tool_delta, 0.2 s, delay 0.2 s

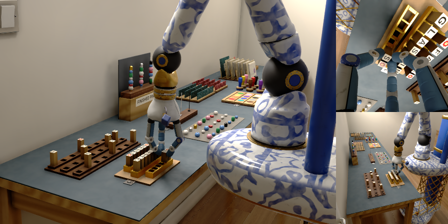R -3 427 1087, -2 100 2, -90 -3 44, 11, tips 0 -24 147, 7 4 146, -7 4 146. Base. Camera 482, 1 28 96, 100 -4 0

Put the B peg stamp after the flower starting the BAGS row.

R500500500500500500503t500499500i502501501m499501501 B500500500
